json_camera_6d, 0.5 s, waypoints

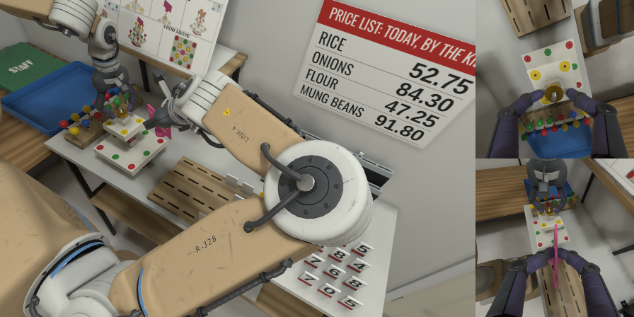R -190 -93 635, -55 1 83, 73 -47 49, 0, tips 0 -7 145, 0 8 146. L -344 -140 772, -12 62 78, -71 50 -51, 36, tips 0 27 146, 0 -26 146. Base. Camera 1617, 12 -62 -77
{"right": {"position": [-0.190, -0.093, 0.635], "rotation": [-0.401, -0.881, -0.253, 0.732, -0.474, 0.490], "gripper": 0.000, "thumb": [0.000, -0.007, 0.145], "index": [0.000, 0.008, 0.146]}, "left": {"position": [-0.344, -0.140, 0.772], "rotation": [0.699, 0.607, -0.379, -0.705, 0.497, -0.505], "gripper": 0.036, "thumb": [0.000, 0.027, 0.146], "index": [0.000, -0.026, 0.146]}, "base": [0.000, 0.000, 0.000]}

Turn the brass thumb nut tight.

{"right": {"position": [-0.190, -0.094, 0.635], "rotation": [-0.401, -0.880, -0.253, 0.732, -0.474, 0.490], "gripper": 0.000, "thumb": [0.000, 0.004, 0.140], "index": [0.000, -0.009, 0.137]}, "left": {"position": [-0.344, -0.139, 0.772], "rotation": [0.680, 0.619, -0.394, -0.724, 0.478, -0.498], "gripper": 0.025, "thumb": [0.000, 0.020, 0.146], "index": [0.000, -0.021, 0.146]}, "base": [0.000, 0.000, 0.000]}
